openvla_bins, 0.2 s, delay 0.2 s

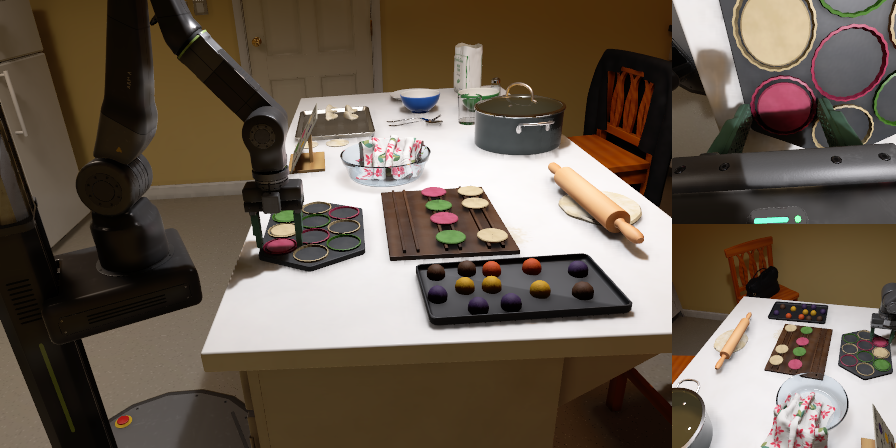R -113 32 1075, 7 90 42, 100 -5 -5, 68. Base. Camera 503, -7 -90 -42

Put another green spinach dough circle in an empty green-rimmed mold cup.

134 109 122 128 128 128 159 128 128 128
